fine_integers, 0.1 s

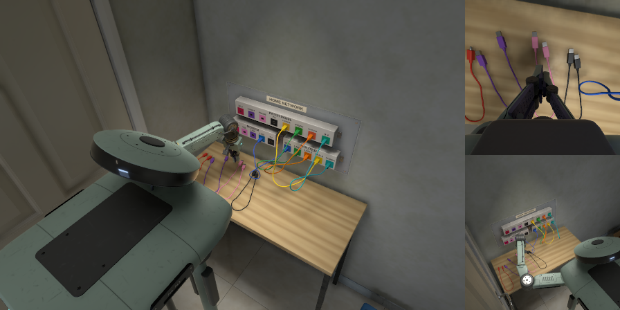R 752 220 108, 20 2 -98, 13 -99 0, 0. Base. Camera -167 -499 1123, 59 48 -65, 59 -81 -6
75170,22023,10811,-31093,-2048,-3225,0,0,0,0

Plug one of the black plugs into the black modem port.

76400,19475,7911,-31053,-2107,-3237,0,12,-2,1
